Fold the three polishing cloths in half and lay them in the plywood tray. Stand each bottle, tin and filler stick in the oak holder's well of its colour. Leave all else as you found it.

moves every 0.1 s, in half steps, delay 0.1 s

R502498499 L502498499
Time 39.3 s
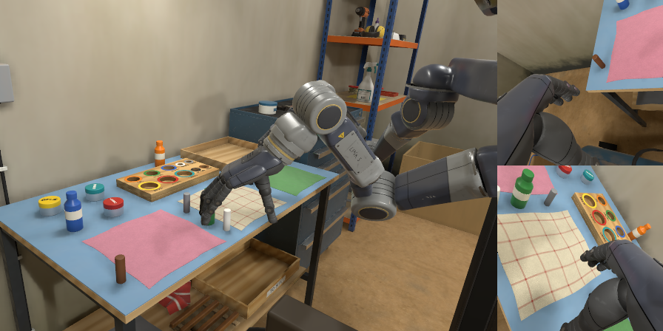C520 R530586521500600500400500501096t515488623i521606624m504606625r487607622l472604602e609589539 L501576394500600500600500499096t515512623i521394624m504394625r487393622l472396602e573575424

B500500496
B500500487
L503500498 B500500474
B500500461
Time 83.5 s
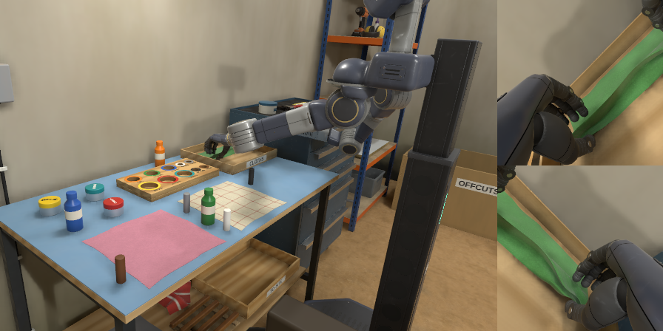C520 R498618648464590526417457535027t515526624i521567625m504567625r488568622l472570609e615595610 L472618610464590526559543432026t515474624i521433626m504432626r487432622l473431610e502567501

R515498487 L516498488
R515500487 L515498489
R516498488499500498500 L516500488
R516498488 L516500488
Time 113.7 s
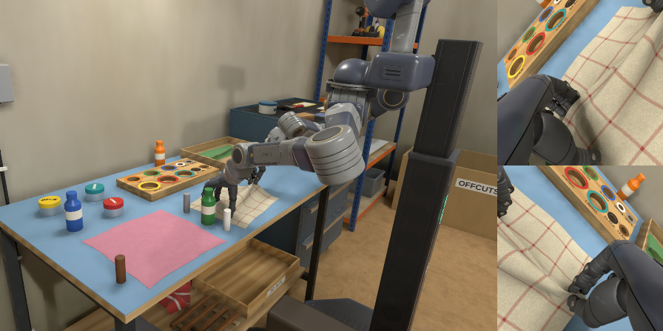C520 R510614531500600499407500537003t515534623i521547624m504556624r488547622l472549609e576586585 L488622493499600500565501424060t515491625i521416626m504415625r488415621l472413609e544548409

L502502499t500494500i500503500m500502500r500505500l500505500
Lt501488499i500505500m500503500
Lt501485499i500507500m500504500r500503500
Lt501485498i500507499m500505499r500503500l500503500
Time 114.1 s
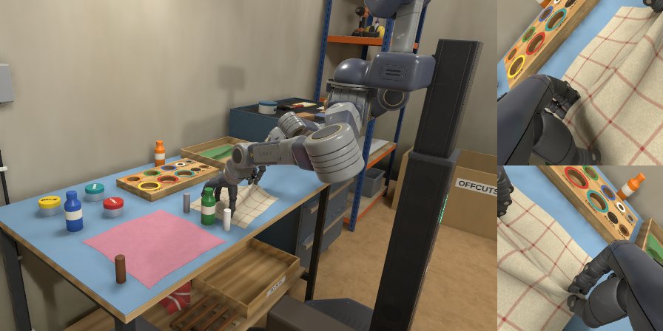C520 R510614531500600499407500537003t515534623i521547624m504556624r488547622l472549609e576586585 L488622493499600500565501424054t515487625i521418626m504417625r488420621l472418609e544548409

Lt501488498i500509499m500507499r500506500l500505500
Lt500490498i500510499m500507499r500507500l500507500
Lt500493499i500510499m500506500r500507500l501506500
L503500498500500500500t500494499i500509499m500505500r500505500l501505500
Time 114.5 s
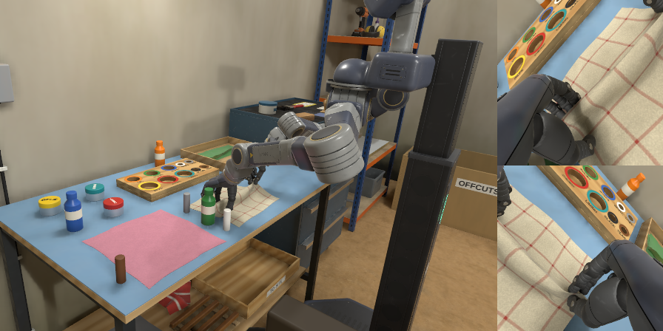C520 R510614531500600499407500537003t515534623i521547624m504556624r488547622l472549609e576586585 L488623493499600501564501424031t516471622i521425625m504425624r488426621l472424609e544548409

Lt500495499i500508499m500505500r500505500l500505500
Lt500495499i500507499m500505500r500504500l500505500
Lm500504500r500504500l500504500
Lt500497500i500505500m500504500r500504500l500504500
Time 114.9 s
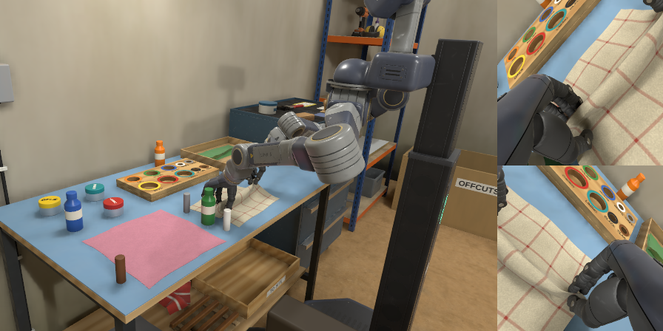C520 R510614531500600499407500537003t515534623i521547624m504556624r488547622l472549609e576586585 L488623492499600501564501424017t516465621i521434624m504431624r488433621l472431609e544548409

Lt500497500m500504500r500504500l500503500
Lt499505503i500500501m500503501r500504500l500505500
Lt499505503i500502501m500503501r500504500l500506500
Lt499503502m500504501r500504500l500506500
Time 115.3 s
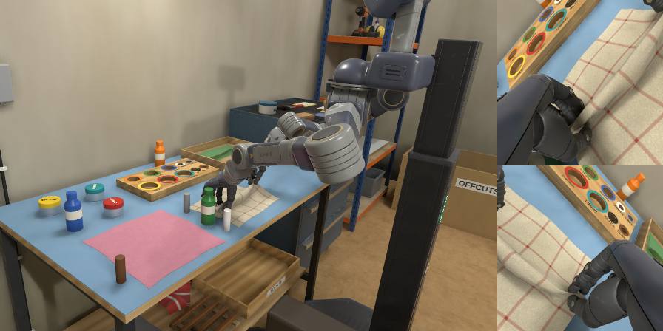C520 R510614531500600499407500537003t515534623i521547624m504556624r488547622l472549609e576586585 L488623493499600501565501424015t515466623i521436625m504435625r488438621l472436609e544548409

L503500501t500498501i500504500m500505500r500504500l500506500
Lt500497500i500505500m500506499r500504500l500506500
Lt500496500i500505500m500507499r500504500l500506500
Lt500495500i500505500m500506500r500505500l500506500
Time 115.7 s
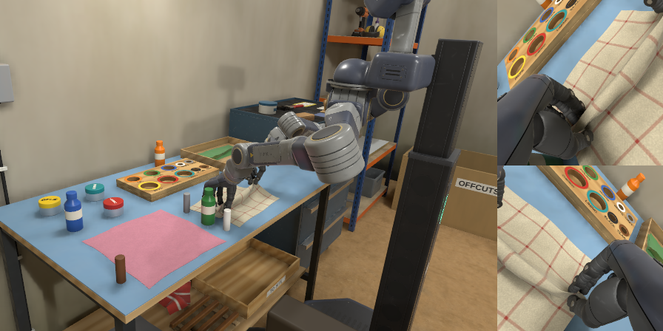C520 R510614531500600499407500537003t515534623i521547624m504556624r488547622l472549609e576586585 L488622493499600501564501424011t515466624i521440626m504440625r488443621l472444610e544548409

Li500507499m500505500r500505500l501506500
Lt500496500i500507499m500505500r500505500
Lt500495500i500502499m500505500r500505500
Lt500495500m500505500r500505500
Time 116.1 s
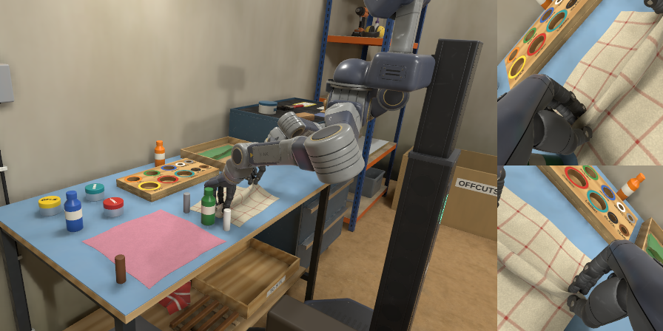C520 R510614531500600499407500537003t515534623i521547624m504556624r488547622l472549609e576586585 L488622493499600501565502424001t515461625i521444626m504446626r488449622l473450610e544548409

Lt500494500m500506500
Lt500493499m501502499
Lt500495498i500503499m501504498
Lt501489496i499506498m501506497
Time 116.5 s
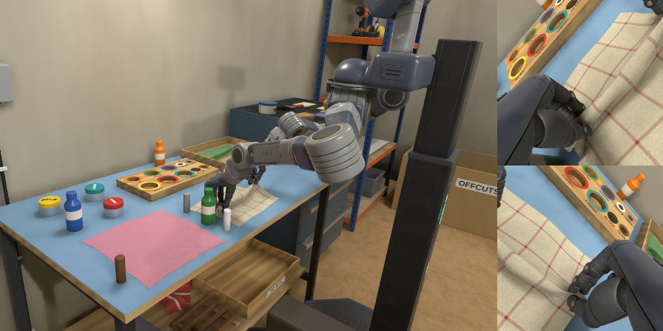C520 R510614531500600499407500537003t515534623i521547624m504556624r488547622l472549609e576586585 L488622493498600501564502424000t515458626i521443626m504447627r488453622l473451610e544548409

Lt501485494i499509497m500508497
L503502498t502484494
hold
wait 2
Le496494500
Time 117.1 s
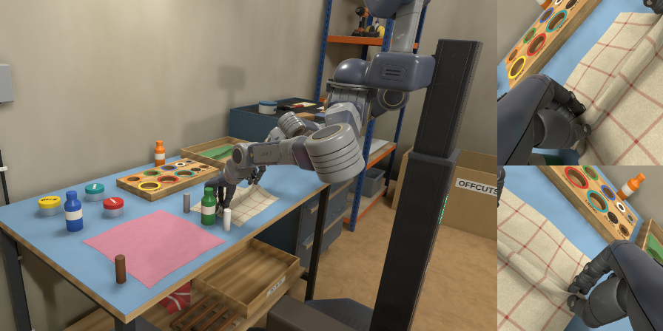C520 R510614531500600499407500537003t515534623i521547624m504556624r488547622l472549609e576586585 L488622493499600501564502424000t515457625i521444625m503448626r488453622l473451610e544548409

Le491486500
Li499508497e488482502
Le488482502
hold
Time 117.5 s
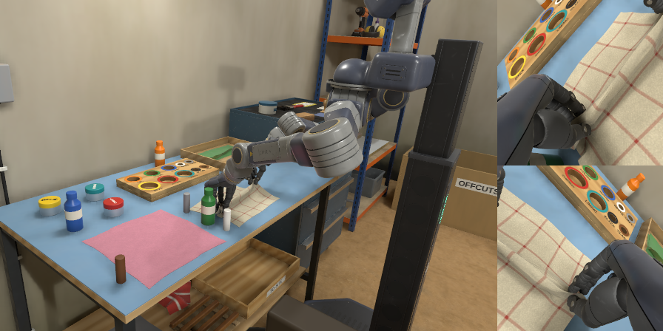C520 R510614531500600499407500537003t515534623i521547624m504555624r488547622l472549609e576586585 L488622493499600501564501424000t515457625i521444625m503448626r488453622l473451610e542544409

hold
Lt502484494
L502504499
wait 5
L502502499
L502500499
L503496501
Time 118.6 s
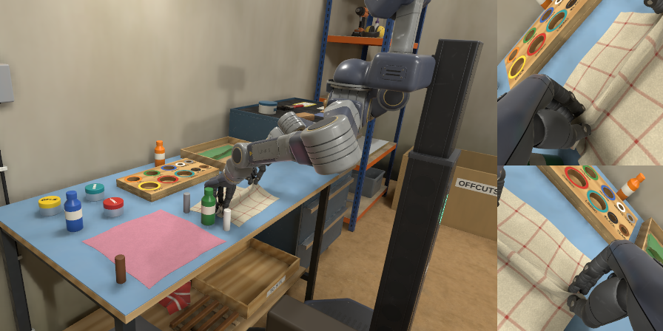C520 R510614531500600499407500537003t515534623i521547624m504555624r488547622l472549609e576586585 L488622493499600501564501424000t515457625i520444625m503448626r488453622l473451610e542544409

L501492502
L499488503
L500486504500500500500
L500484504499500498500
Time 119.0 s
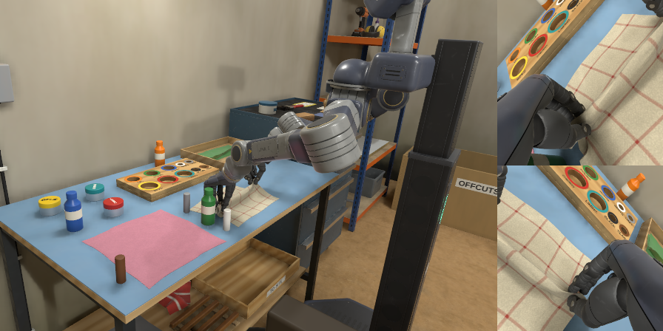C520 R510614531500600499407500537003t515534623i521547624m504555624r488547622l472549609e576586585 L487620493499600501565501424000t515457625i520444625m503449626r488453622l473451610e541543409

L499482505
L497480506
L497480506
L498484504
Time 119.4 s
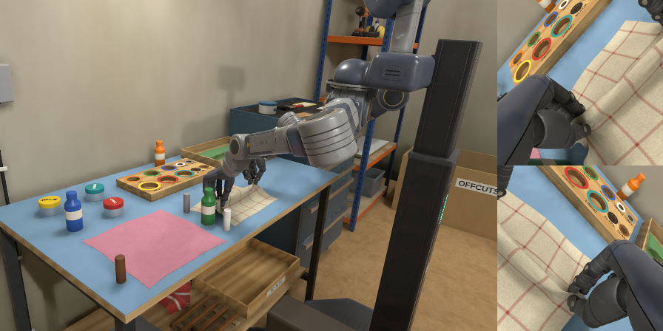C520 R510614531500600499407500537003t515534623i521547624m504555624r488547622l472549609e576586585 L486616494500600500565500424000t515457625i520444625m503449626r488453622l473451610e539540409

L499486503
L499490503
L501494502
hold
